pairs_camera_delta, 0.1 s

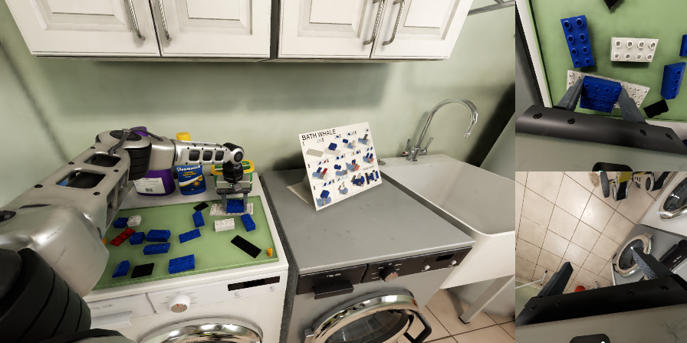R 377 248 56, 0 88 48, -81 -28 52, 110. L -82 127 690, 0 88 48, -100 1 -2, 62. Base. Head 36 29. Camera 1332, 0 -88 -48

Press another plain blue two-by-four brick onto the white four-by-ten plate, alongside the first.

L: position x=+0 y=+1 z=+0 grip=-10 | base forward=+0 left=+0 turn_left=+0.0 | head pan=-0.1 tilt=+0.0
